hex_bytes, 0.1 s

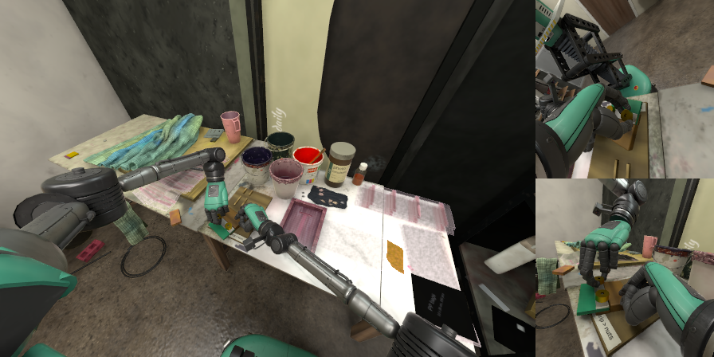R -131 562 385, -67 69 28, -18 -51 84, 0, tips 21 44 80, 17 51 125, 6 44 75, -10 40 66, -22 38 60. L -203 550 391, 2 100 1, -2 -1 100, 17, tips 14 -32 124, 23 -64 125, 6 -64 125, -10 -43 56, -22 -42 51. Base. Camera 595, -3 69 73, 100 4 0

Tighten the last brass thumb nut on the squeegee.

800800800800800800FFF80080080080C7F98018008008008008008008008008007FF7FB7CB7F27FE5B3D0880381D8068017EA8078007E8808800800800800800800800800800
